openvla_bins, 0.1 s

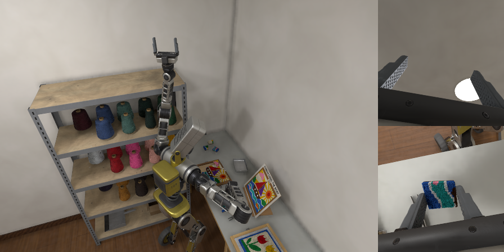R 253 576 1613, -19 85 50, -35 -53 77, 51. L -131 -462 1214, -6 -76 -65, -97 -11 22, 110. Base. Camera 1473, -3 -82 -58

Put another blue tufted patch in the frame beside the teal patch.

130 113 140 128 143 139 109 128 128 128 128 128 128 255 128 128 128
